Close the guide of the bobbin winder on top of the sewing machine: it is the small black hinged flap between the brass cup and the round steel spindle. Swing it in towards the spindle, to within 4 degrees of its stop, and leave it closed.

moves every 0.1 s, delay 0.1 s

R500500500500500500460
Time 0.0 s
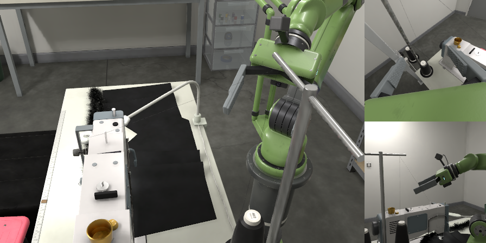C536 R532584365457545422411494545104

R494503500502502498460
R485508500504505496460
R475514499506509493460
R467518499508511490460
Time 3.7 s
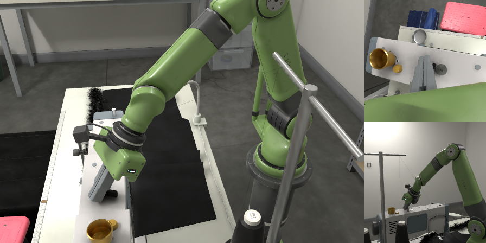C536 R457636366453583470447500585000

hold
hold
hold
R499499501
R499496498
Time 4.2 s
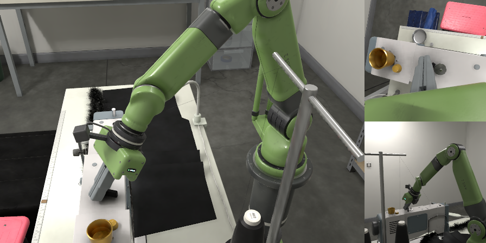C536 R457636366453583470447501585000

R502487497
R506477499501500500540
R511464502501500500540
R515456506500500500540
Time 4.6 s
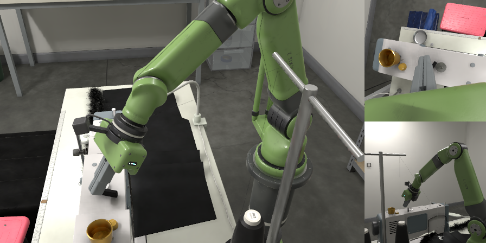C536 R458629366453583471447500585000

R516453508500500500540
R515456509500500500540
R513464508500500499540
R510473506500500500540
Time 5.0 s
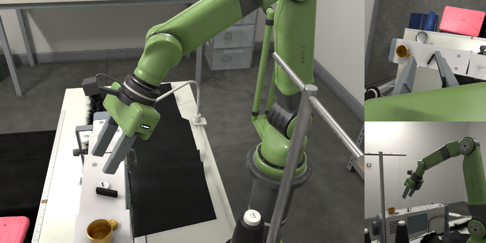C536 R465611369453583471448500585051

R505486503500500500540
R502495501500500500531
R500500500
hold
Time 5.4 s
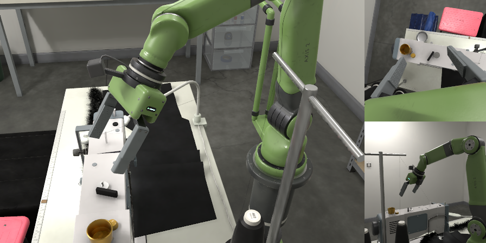C536 R467606370453583471448500585104

hold
hold
hold
hold
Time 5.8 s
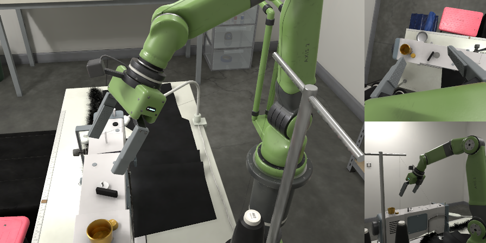C536 R467606370453583471448500585104

hold
hold
hold
hold
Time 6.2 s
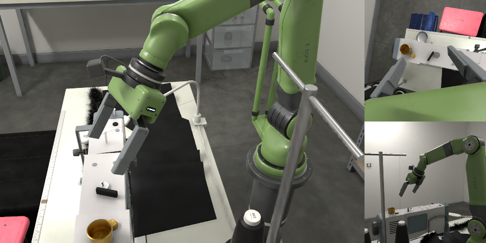C536 R467606370453583471448500585104

done
